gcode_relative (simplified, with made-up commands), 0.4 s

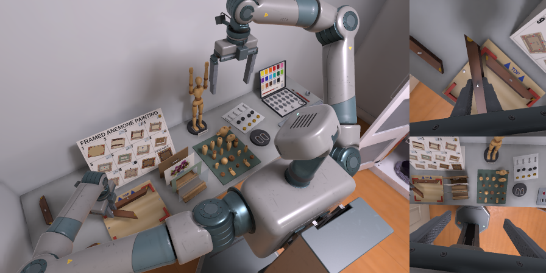R 442 -21 600, 0 0 -100, 0 -100 0, 128. L 433 514 97, 0 1 -100, 83 -55 0, 23. Base. Camera -119 407 1132, 55 -34 -76, -47 -88 5

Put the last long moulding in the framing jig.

T2 G91 G1 X-39.2 Y-42.0 Z-1.8 A0.1 B0.0 C16.1 S1.0
